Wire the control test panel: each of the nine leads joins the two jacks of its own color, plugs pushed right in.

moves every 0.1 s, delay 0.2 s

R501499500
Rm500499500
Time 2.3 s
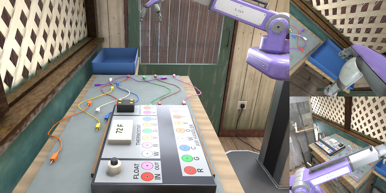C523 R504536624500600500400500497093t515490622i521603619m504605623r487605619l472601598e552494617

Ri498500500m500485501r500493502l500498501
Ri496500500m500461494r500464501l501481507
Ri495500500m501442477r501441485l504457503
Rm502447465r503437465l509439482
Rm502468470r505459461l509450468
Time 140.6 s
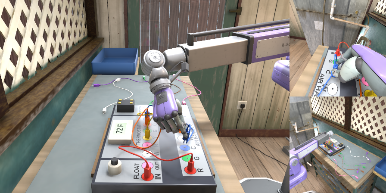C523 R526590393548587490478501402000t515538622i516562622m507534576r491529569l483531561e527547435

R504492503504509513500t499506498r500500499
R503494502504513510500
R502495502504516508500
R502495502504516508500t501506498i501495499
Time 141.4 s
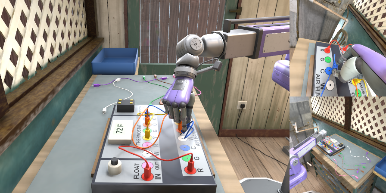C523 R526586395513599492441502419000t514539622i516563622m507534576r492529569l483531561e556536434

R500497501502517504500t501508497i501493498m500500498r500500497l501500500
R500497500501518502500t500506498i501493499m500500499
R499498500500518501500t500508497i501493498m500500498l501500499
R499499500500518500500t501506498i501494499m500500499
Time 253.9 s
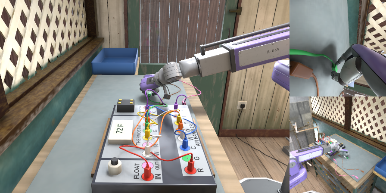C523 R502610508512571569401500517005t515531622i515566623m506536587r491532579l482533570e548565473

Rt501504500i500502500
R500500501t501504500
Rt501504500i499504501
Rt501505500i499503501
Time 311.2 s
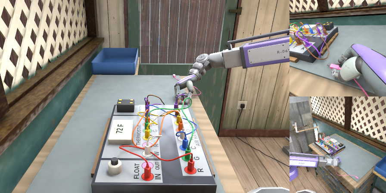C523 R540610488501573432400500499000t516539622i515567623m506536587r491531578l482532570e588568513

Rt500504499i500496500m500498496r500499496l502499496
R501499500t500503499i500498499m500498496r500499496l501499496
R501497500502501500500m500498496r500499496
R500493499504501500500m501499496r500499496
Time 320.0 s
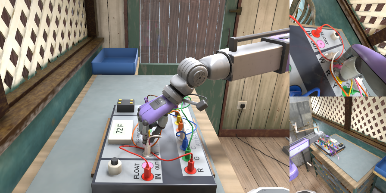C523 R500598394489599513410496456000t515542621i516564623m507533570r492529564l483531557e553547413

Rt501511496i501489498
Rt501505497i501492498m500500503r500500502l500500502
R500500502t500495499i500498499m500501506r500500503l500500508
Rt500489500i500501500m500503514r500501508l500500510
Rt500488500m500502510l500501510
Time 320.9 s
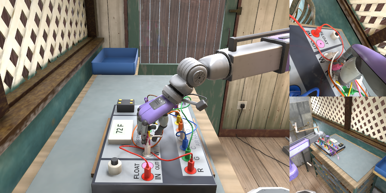C523 R500598395489599513410495456005t515530622i515566623m507534581r492530573l482531567e553547413

R502494500m499504509r500501503
R502487500r500500502l501500501
R502476499m500502504l501500501
R503466500i500499500m500501501
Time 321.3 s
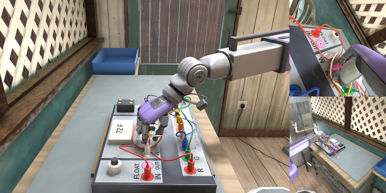C523 R501597394489599513410495456008t515529622i515567623m506537589r491531577l482532569e553546413

R505461504501501499500m501499496
R506462510502503499500t500499500i499501500m501498494
R507468521503505499500
R509476532504507499500i500501500m500498497
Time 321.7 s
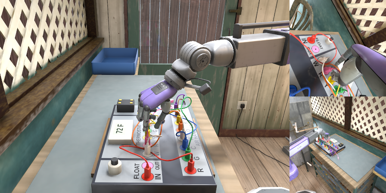C523 R502585395489599513410496457009t515529622i515566623m506539592r491531578l482532570e554535413

R510487541505509500500
R511496547506510500500
R512502550506510500500
R512504551506510501500
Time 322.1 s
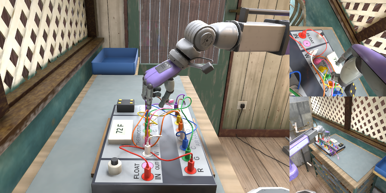C523 R505574407492598519406499466009t515528622i515567623m506536587r491531578l482532570e558526419

R513506552506511501500
R513506551506511501500
R512506551506511501500
R512507551506511501500
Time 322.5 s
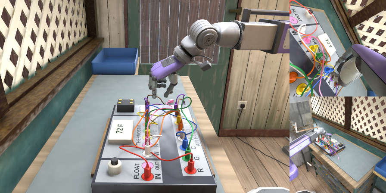C523 R510576429495596528402500481009t515528622i515567623m506536587r491531578l482532570e564528430

R512508551506511500500
R512510550506510500500
R511513548506510500500
R511516546505510500500
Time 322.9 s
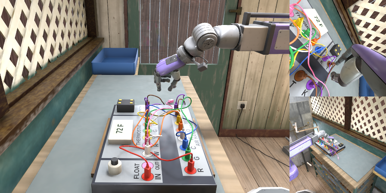C523 R515579450499593536400500497009t515528622i515567623m506536587r491531578l482532570e568531441

R511519545505510499500
R511522544506509499500
R510523542505509499500
R509523538505508500500
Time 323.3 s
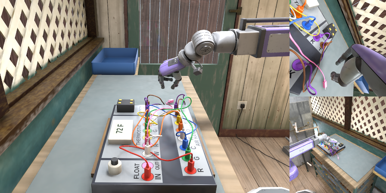C523 R520586471505590543401500511009t515528622i515567623m506536587r491531578l482532570e570538452

R507521530504506500500
R506517521503504499500
R504511512
R502507505501501500500
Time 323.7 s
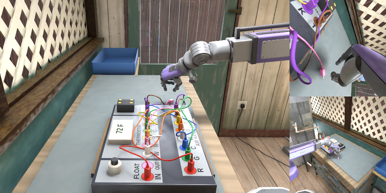C523 R524595486511587548403500522009t515528622i515567623m506536587r491531578l482532570e571547460

hold
R500500501
hold
hold
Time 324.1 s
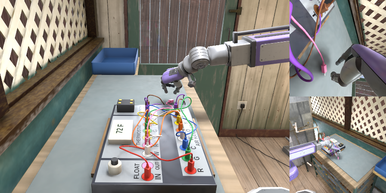C523 R524599490512586549403500525009t515528622i515567623m506536587r491531578l482532570e571550461

hold
hold
R500500500
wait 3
R501499500500502500500
R501499500500504500500
R500499500500508500500
R500499500500512500500
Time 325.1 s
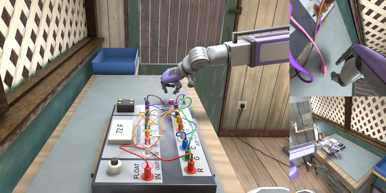C523 R524599490513586549403500526009t515528622i515567623m506536587r491531578l482532570e571550461

R500498500500514500500
R500498500500516500500
R499499500500517500500
R500500500500516500500
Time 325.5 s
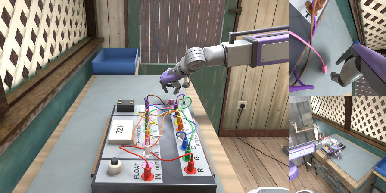C523 R524599489520586546409500540009t515528622i515567623m506536587r491531578l482532570e566550458

R500499500500515500500
R500499500500513500500
R500499500500510500500
R501499501500506499500
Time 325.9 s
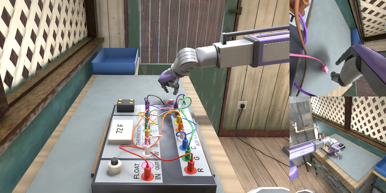C523 R525599489530587540421499561009t515528622i515567623m506536587r491531578l482532570e558550456

hold
hold
hold
R500503500501499499500
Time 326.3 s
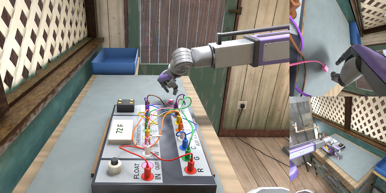C523 R525599489535586537427500569009t515528622i515567623m506536587r491531578l482532570e555550455

R500506500503498498500
R500511499505496496500
R501515499507494494500
R501517499506495494500
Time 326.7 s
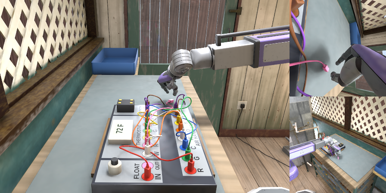C523 R524600489535585539426500568009t515528622i515567623m506536587r491531578l482532570e554552454

R501516499505496496500t501501500
R501512500503498498500t500505500i500497500
R501509500501499499500
R500506501
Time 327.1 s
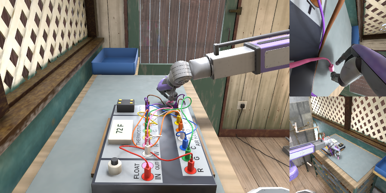C523 R525607488539578550421500562008t515529622i515567623m506536587r491531578l482532570e554561451

R500504501t500504500i500497499
R501501501i501495499
Rt500503500i500498499
Rt500504500i499502500
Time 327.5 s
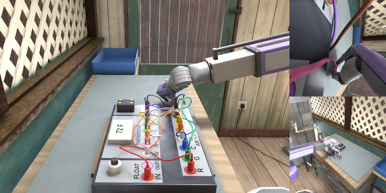C523 R525610488539577550421500561002t515533622i516564622m506536587r491531578l482532570e553563451

Rt501500500i499507501
Rt501504498i500501500m500499498r500500498l501500499
Rm500498496r500499496l501499497
Rt501505498i501496499m500498496l502499496
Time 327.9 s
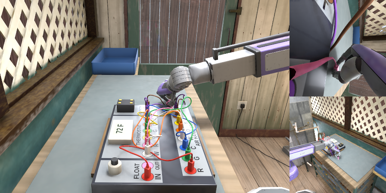C523 R525610488539577550421500561000t515536622i516564622m506536587r491531578l482532570e553563451

Rm500498496r500499496l502499496
Ri500497500m500498496r500499496l502499496
Rt500503499m500498496r500499496l501499496
Rt500505498i500495499m500499496r500499496l501500496
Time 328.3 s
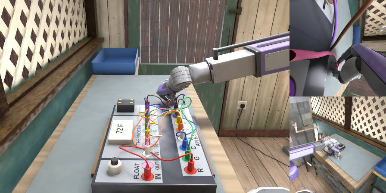C523 R525610488539577550421500561000t516538620i516564622m506534583r492530575l483531566e553563451

R501496500t501507498i501493499m501499496r500499496l501500497
R501492500m501499496r500499496l501500497
R501486501t501508497i501493498m500499496r500499496
R500479501500501500500t501511497i502489498m500499496r500499496l500500498
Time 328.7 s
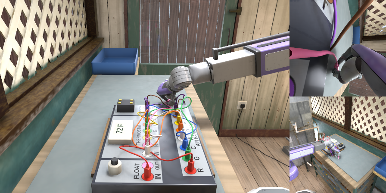C523 R525609488539577550421500561000t515539620i516563622m506533578r492529571l484530561e553563451

R500470498t501512496i502489497m500500496r500500496
R499464496500501500500t501512496i502488497r500500496l500501499
R499458493500502500500m500500497l500501499
R498454490499502501500t502514495i502486497m500500497r500500497
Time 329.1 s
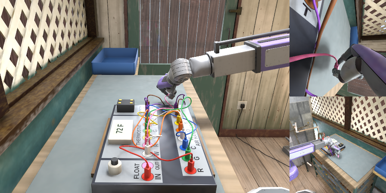C523 R524601488539577550422500562000t515539621i516563622m507532574r492528567l483530558e553555450

R497452487499502501500t502515494i502485496
R496451486499503501500r500501498
R496450485498504502500
R496449485497504503500
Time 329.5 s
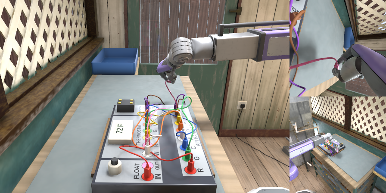C523 R523579483540579547424500564000t515540621i517563622m507532570r492528565l483531557e551535446

R496449485497503503500
R496450485496503503500
R496451484495504504500
R496454483495504505500
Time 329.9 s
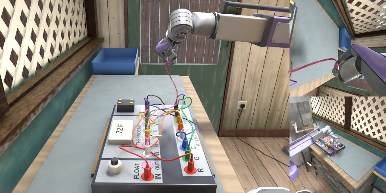C523 R521561477539582542427500568000t515540621i516562622m507532570r492529564l483531557e549520442

R496462478495504506500
R495474474494503506500
R494487469493503507500
R494498465493504507500
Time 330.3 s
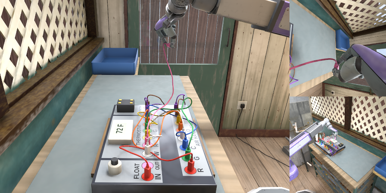C523 R519542468535587534431500572000t515540621i516562622m507532570r492529564l483531557e548502438

R494508462493504507500
R493515460493503508500
R493517459493503509500
R493517460492503509500
